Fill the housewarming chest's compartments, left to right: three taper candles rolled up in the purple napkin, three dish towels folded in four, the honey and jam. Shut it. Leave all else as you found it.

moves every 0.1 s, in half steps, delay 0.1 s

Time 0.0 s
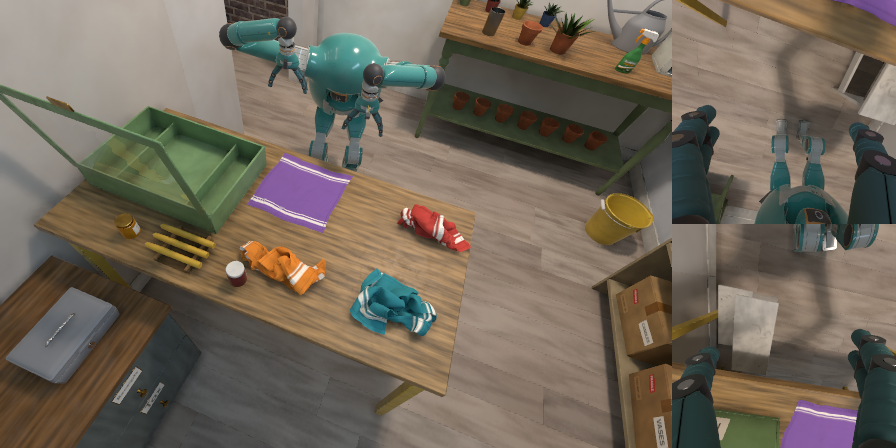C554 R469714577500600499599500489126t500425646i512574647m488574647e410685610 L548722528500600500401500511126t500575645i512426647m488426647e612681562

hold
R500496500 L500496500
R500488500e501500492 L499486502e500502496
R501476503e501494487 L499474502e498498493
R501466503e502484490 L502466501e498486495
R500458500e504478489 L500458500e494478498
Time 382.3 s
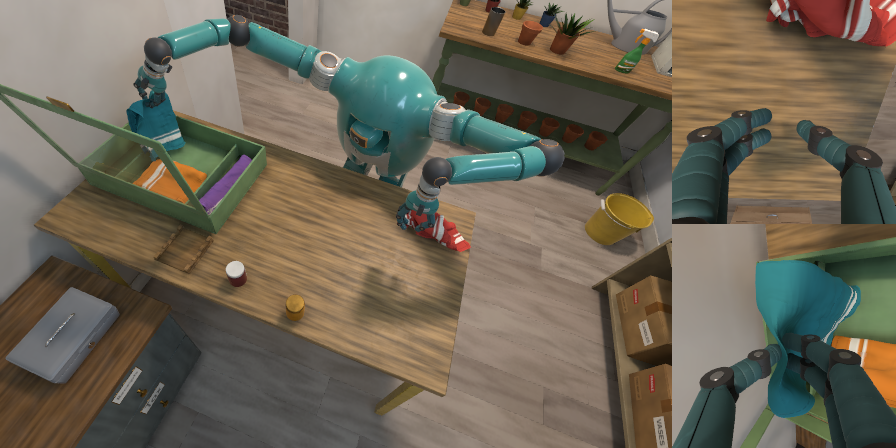C554 R356693511453586518581550469000t500490645i512506646m488505647e430652556 L578708402501600500593499464024t500521646i512480646m488480647e651645418

hold
R497500501
R487500506499500502500
R476502512500500504500
R469502518502500505500
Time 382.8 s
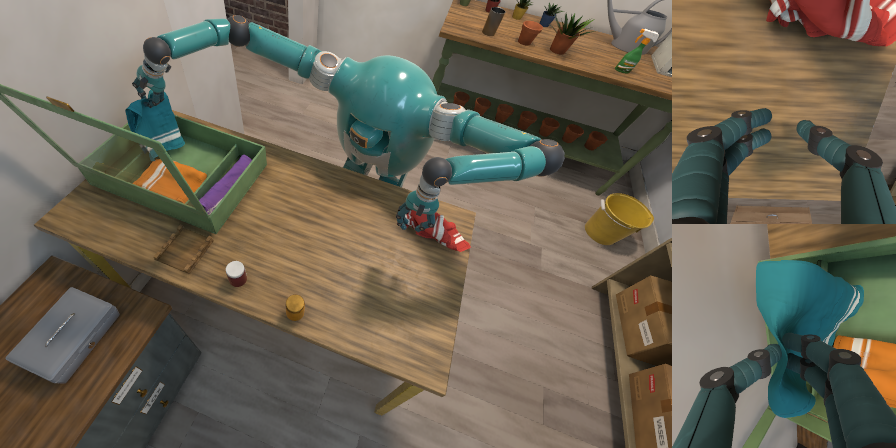C554 R354693511452586518580551469000t500490645i512506646m488505647e430652556 L578708402501600500593499464024t500521646i512480646m488480647e651645418

R471502519503500508500
R477504515503500508500
R483506511502500505500
R494508504
R504510500
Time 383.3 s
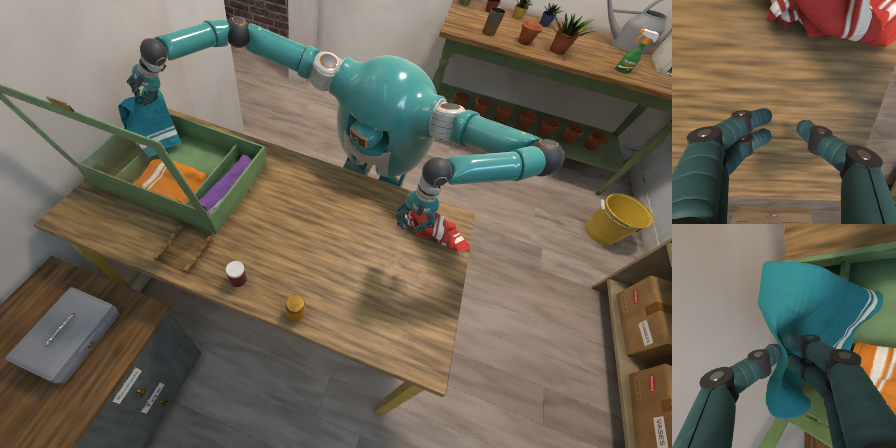C554 R348694515448583520578556470000t500490645i512506646m488505647e430653556 L578708402501600500593499464024t500521646i512480646m488480647e651645418

R512512496
R517512494
R519512495
R520512493
R526510488
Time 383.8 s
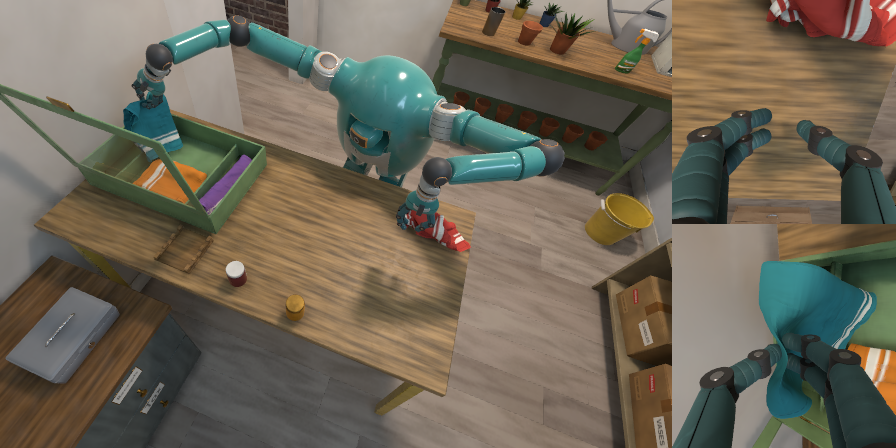C554 R352697514448583520577556470000t500490645i512506646m488505647e430653558 L578708402501600500593499464024t500521646i512480646m488480647e651645418

R533510487
R537508488
R537508488
R535510486
R535512486
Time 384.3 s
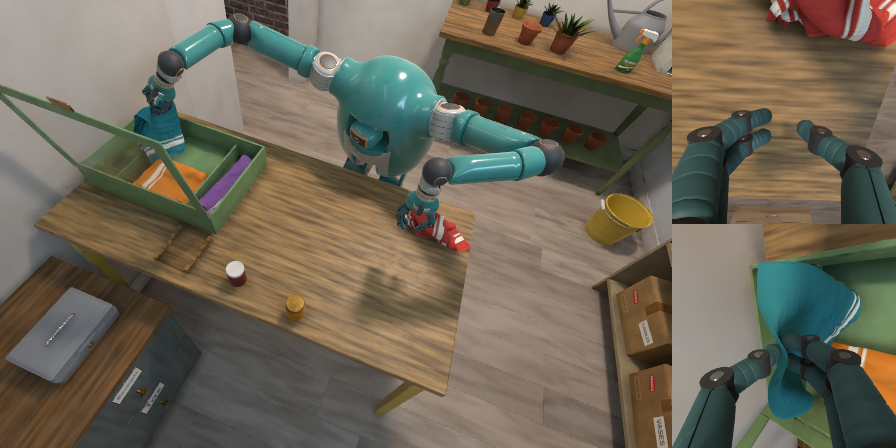C554 R361700511448583520577556470000t500490645i512506646m488505646e431652561 L578708402501600500593499464024t500521646i512480646m488480647e651645418

R535514488
R535516488
R535516488
R532518489
R532520489
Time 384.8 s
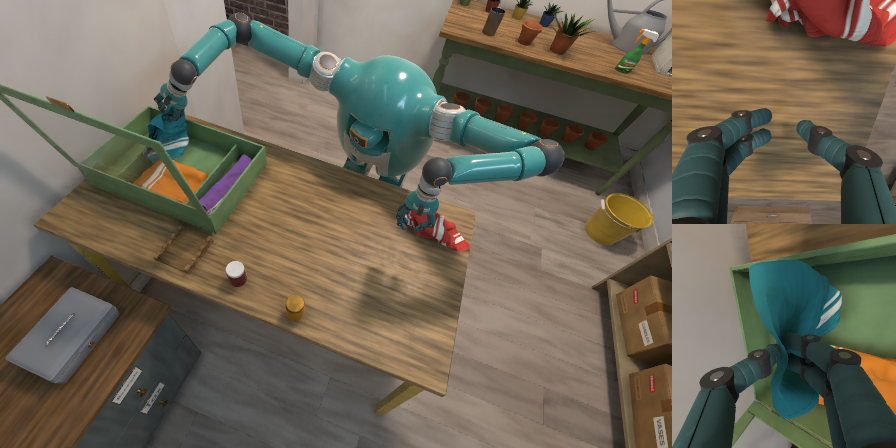C554 R370704507448583520577556470000t500490645i512506646m488505646e431652562 L578708402501600500593499464024t500521646i512480646m488480647e651645418

R532520489
R530522488
R530524488
R530526490
R530526490502500501500
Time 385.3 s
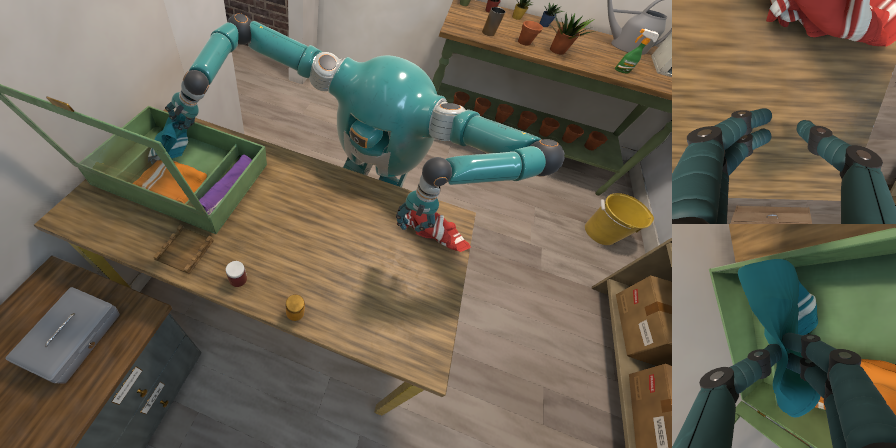C554 R378710504447583520577556470000t500490645i512506646m488505647e431653562 L578708402501600500593499464024t500521646i512480646m488480647e651645418

R528528489
R528528489
R528526489499500502500e499496491
R526526488e498498489
R526526488
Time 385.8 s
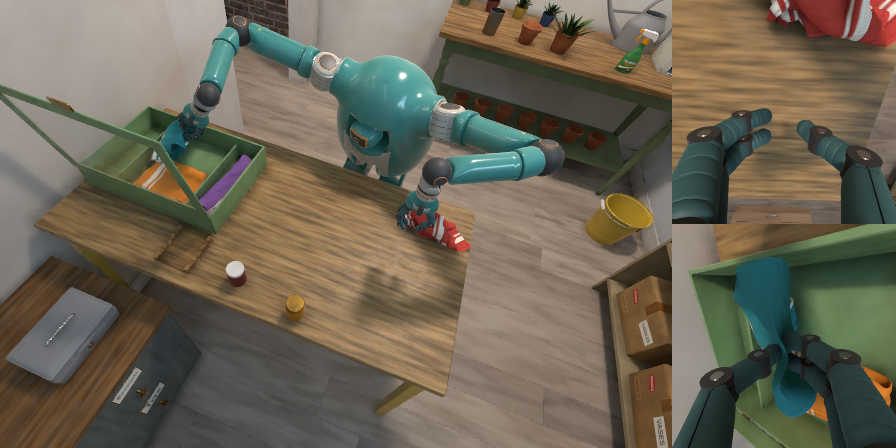C554 R386717501446582520576557471000t500490645i512506646m488505647e430654560 L578708402501600500593499464024t500521646i512480646m488480647e651645418

R525532490
R523530490
R523530490
R525530490
R525530490
